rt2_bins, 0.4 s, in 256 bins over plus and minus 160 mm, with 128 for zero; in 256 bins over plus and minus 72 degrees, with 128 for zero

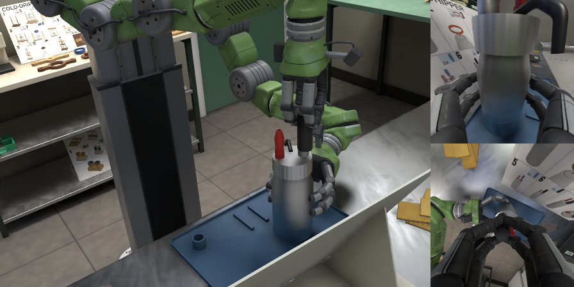R 644 62 259, 1 0 -100, 53 -85 1, 0, tips 19 -4 145, 18 7 145, -18 6 145, -18 -5 146. L 633 43 89, 44 -89 -14, -90 -45 0, 72, tips 19 46 146, 18 -43 146, -18 -43 147, -18 46 146. Base. Camera 1205 -391 638, -78 38 -50, 48 87 -9

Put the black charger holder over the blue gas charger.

0 128 127 123 128 128 128 255 128 128 128 128 128 128 128 128 128 128 128 128 128 128 128 128 128 128 139 128 128 128 128 128 128 128 128 128 128 128 128 128 128 128
